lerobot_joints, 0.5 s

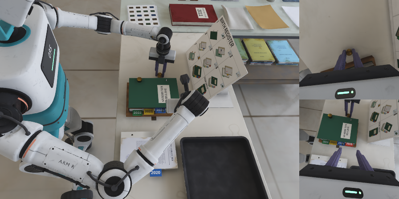R joints 65 31 -50 77 -96 89 -44, 569 -113 961, 7 49 -87, 99 -14 0, 60. L joints 60 23 -56 61 -124 94 99, 580 216 808, 0 1 -100, 94 -35 0, 25. Torso joints 370. Base. Camera 346 -534 1656, 14 56 -81, 98 -18 5
{"right_j1.pos": 65.5, "right_j2.pos": 30.7, "right_j3.pos": -49.7, "right_j4.pos": 77.4, "right_j5.pos": -96.3, "right_j6.pos": 88.8, "right_j7.pos": -44.2, "right_grip.pos": 47, "left_j1.pos": 60.3, "left_j2.pos": 22.8, "left_j3.pos": -56.4, "left_j4.pos": 61.2, "left_j5.pos": -124.1, "left_j6.pos": 93.7, "left_j7.pos": 98.8, "left_grip.pos": 20, "t1.pos": 369.8, "forward.pos": 0.0, "left.pos": 0.0, "turn_left.pos": 0.0}

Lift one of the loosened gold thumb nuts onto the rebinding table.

{"right_j1.pos": 65.5, "right_j2.pos": 30.7, "right_j3.pos": -49.7, "right_j4.pos": 77.4, "right_j5.pos": -96.2, "right_j6.pos": 88.8, "right_j7.pos": -44.1, "right_grip.pos": 47, "left_j1.pos": 60.4, "left_j2.pos": 23.2, "left_j3.pos": -58.9, "left_j4.pos": 60.4, "left_j5.pos": -122.7, "left_j6.pos": 91.2, "left_j7.pos": 82.8, "left_grip.pos": 33, "t1.pos": 369.8, "forward.pos": 0.0, "left.pos": 0.0, "turn_left.pos": 0.0}
